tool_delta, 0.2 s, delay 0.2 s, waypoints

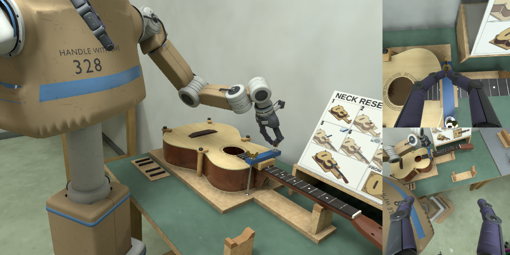R -151 26 514, 48 83 29, 34 13 -93, 126, tips 0 -74 146, 0 74 147. L 318 406 966, 39 88 28, 57 1 -82, 0, tips 0 7 145, 0 -7 146. Base. Camera 612, 1 35 94, 100 -4 0

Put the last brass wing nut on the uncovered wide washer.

R500500500500500500500 L499500505501500498500t500488493i500520488 B500501500
